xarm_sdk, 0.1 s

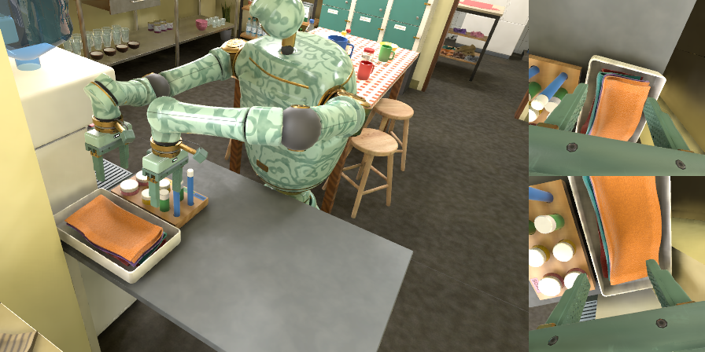R 637 -74 202, 6 4 -100, 93 35 7, 70. L 577 92 204, 7 3 -100, 93 36 7, 70. Base. Camera 937 763 816, -59 -56 -58, -74 66 11
right.set_servo_cartesian([636.8, -74.4, 202.1, 176.2, -0.8, 110.6])
right.set_gripper_position(543)
left.set_servo_cartesian([576.7, 91.7, 204.2, 175.9, -0.3, 111.1])
left.set_gripper_position(543)
base.move(0.0, 0.0, 0.0)

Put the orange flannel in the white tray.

right.set_servo_cartesian([633.7, -72.4, 204.8, 175.9, -0.6, 110.6])
left.set_servo_cartesian([573.7, 93.4, 206.4, 175.6, -0.1, 111.1])
base.move(-38.6, 9.8, 5.0)
